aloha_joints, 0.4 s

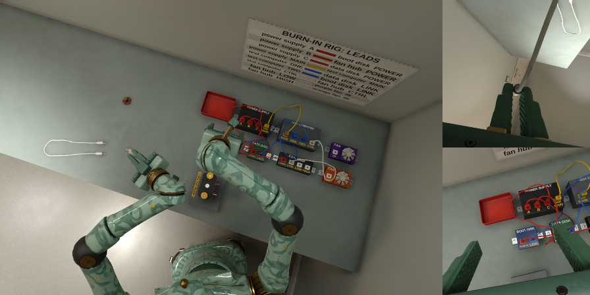R joints 147 21 -101 64 -133 123 -155, 650 -212 356, 49 -29 -82, -51 -86 0, 90. L joints 141 7 -99 80 113 -139 -26, 639 100 337, 72 55 -41, -63 77 -8, 10. Torso joints 192. Base. Camera 434 -142 1272, 18 -5 -98, -21 -98 1
[2.453, 0.118, -1.720, 1.403, 1.968, -2.422, -0.452, 0.09, 2.565, 0.361, -1.767, 1.124, -2.318, 2.144, -2.706, 0.82, 0.192, 0.000, 0.000, 0.000]

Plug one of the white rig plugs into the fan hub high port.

[2.494, 0.131, -1.614, 1.383, 1.898, -2.403, -0.606, 0.00, 2.565, 0.361, -1.767, 1.125, -2.318, 2.144, -2.706, 0.82, 0.192, 0.000, 0.000, 0.000]
